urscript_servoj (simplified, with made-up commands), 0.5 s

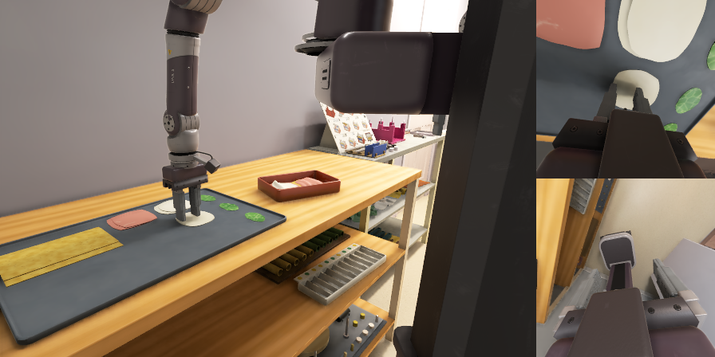R joints -11 14 36 120 0 10 10, 321 -138 1098, 0 0 -100, 0 -100 0, 94. L joints 54 72 16 85 3 8 -6, 283 498 886, 0 -1 -100, 78 -63 1, 32. Torso joints 929. Base. Camera -437 267 1195, 96 5 -29, 5 -100 2
right: servoj([-0.1850, 0.2454, 0.6255, 2.0909, 0.0063, 0.1808, 0.1787])
right: rq_move(0)
left: servoj([0.9495, 1.2497, 0.2762, 1.4822, 0.0469, 0.1419, -0.1087])
left: rq_move(169)
set_torso([0.929])
set_base([0.000, 0.000, 0.0000])

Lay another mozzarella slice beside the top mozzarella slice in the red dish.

right: servoj([-0.1868, 0.2454, 0.6249, 2.0911, 0.0016, 0.1811, 0.1852])
left: servoj([0.9524, 1.2694, 0.2782, 1.4687, 0.0156, 0.1273, -0.0751])
set_base([0.000, 0.000, -0.0002])
